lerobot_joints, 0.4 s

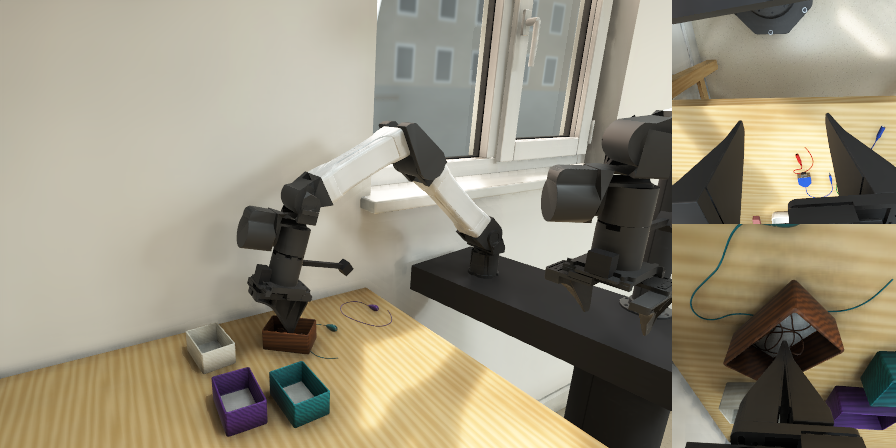R joints -10 48 68 48 90 -1, 540 -387 837, 27 -5 -96, 17 99 0, 0. L joints 46 20 84 76 89 43, 267 41 963, -1 0 -100, 5 100 0, 75. Camera 912 223 1251, -59 -76 -28, -79 61 1
{"right_j1.pos": -10.3, "right_j2.pos": 48.0, "right_j3.pos": 67.7, "right_j4.pos": 48.3, "right_j5.pos": 89.8, "right_j6.pos": -0.6, "right_grip.pos": 0, "left_j1.pos": 45.8, "left_j2.pos": 20.0, "left_j3.pos": 84.0, "left_j4.pos": 76.2, "left_j5.pos": 89.4, "left_j6.pos": 43.0, "left_grip.pos": 100}

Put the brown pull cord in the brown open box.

{"right_j1.pos": -10.3, "right_j2.pos": 48.2, "right_j3.pos": 68.0, "right_j4.pos": 46.7, "right_j5.pos": 89.9, "right_j6.pos": -0.6, "right_grip.pos": 0, "left_j1.pos": 45.8, "left_j2.pos": 20.0, "left_j3.pos": 84.0, "left_j4.pos": 76.2, "left_j5.pos": 89.4, "left_j6.pos": 43.0, "left_grip.pos": 100}
